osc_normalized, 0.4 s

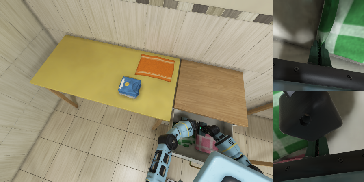R 629 -87 612, 17 33 -93, 99 -2 17, 4. L 624 65 611, 15 30 -94, -99 3 -15, 3. Base. Camera 311 373 1787, 41 12 -90, 28 -96 -1

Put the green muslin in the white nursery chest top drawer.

[0.050, -0.001, -0.045, 0.007, -0.037, -0.010, 1.00, 0.040, 0.001, -0.046, 0.005, -0.037, -0.002, 0.97, 0.000, 0.000, 0.000]
